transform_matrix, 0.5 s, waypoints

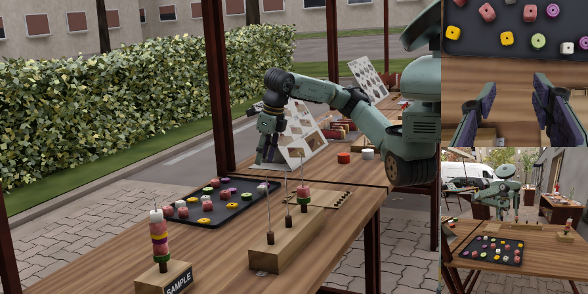R 648 74 998, 29 -1 -96, -2 -100 0, 48. Base. Camera -79 1475 1437, 52 -82 -24, -86 -51 -9
matrix: 0.958 -0.019 0.288 0.648 -0.018 -1.000 -0.007 0.074 0.288 0.002 -0.958 0.998; gripper: 0.048
base: 0.000 0.000 0.000

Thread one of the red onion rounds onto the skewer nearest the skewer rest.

matrix: 0.954 -0.043 0.296 0.806 -0.040 -0.999 -0.014 -0.017 0.296 0.002 -0.955 0.913
